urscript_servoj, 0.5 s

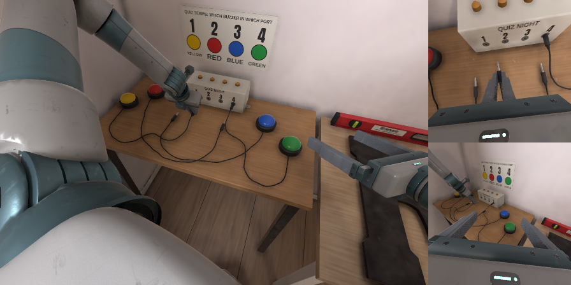R joints 32 13 -23 138 -132 86 12, 537 26 281, 49 78 -39, 81 -57 -12, 128. L joints -53 122 6 110 42 -30 -79, 577 554 49, 44 17 -88, 35 -93 0, 12. Torso joints 700. Base. Camera 114 51 640, 49 41 -77, 64 -77 0
servoj([0.5539, 0.2301, -0.4021, 2.4040, -2.3022, 1.4952, 0.2063]) # right
rq_move(0) # right
servoj([-0.9269, 2.1349, 0.1086, 1.9177, 0.7407, -0.5224, -1.3815]) # left
rq_move(231) # left
set_torso([0.700])
set_base([0.000, 0.000, 0.0000])

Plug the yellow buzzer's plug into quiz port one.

servoj([0.5528, 0.2304, -0.4024, 2.4044, -2.3032, 1.4950, 0.2060]) # right
servoj([-0.9261, 2.2078, 0.0301, 1.7689, 0.8766, -0.3572, -1.4767]) # left
rq_move(255) # left
